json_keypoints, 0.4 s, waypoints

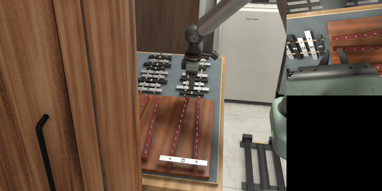R 474 -20 965, 0 0 -100, -2 100 0, 32. Base. Camera 359 1256 1714, 21 -82 -53, -97 -23 -3
{"arm": {"points": [473.7, -20.3, 1084.6, 474.4, -46.1, 964.7, 473.1, 5.5, 964.6]}, "base": [0.0, 0.0, 0.000]}

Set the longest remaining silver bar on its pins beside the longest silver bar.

{"arm": {"points": [477.7, -110.5, 1067.1, 478.3, -136.6, 947.2, 477.1, -85.0, 947.0]}}
